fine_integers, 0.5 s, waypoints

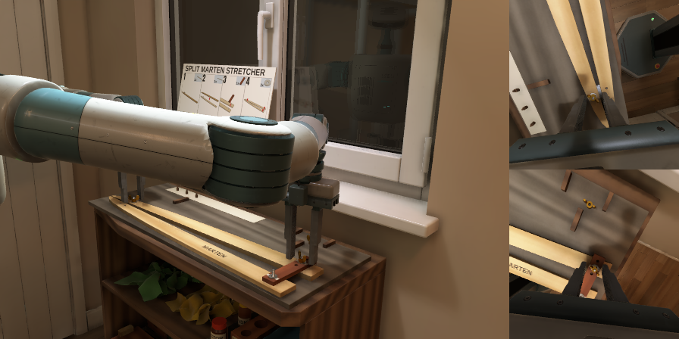R 555 -484 50, 0 0 -100, 28 -96 0, 39. L 515 116 42, 0 0 -100, -99 11 0, 39. Base. Camera -118 -1000 453, 69 68 -25, 70 -71 1
55549,-48427,4999,-31090,-4410,10,3897,51491,11604,4175,20907,-23439,-25,3900,0,0,0

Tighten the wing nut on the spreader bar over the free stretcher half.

55376,-48606,5015,-30979,-5171,-68,3897,51652,11354,4083,21436,-22972,-16,3900,5,-8,1
